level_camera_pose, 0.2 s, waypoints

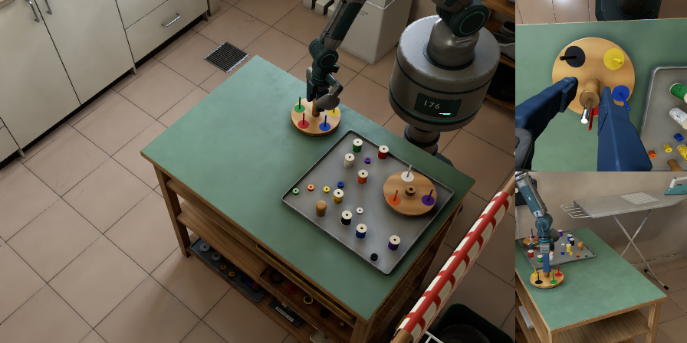R 158 1434 1288, 0 100 0, 51 0 -86, 38. Base. Camera 2331, -3 81 58, 100 4 0
R539858572500600500551500414038 B500500500

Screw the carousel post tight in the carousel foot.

R541858573501600500585499448038
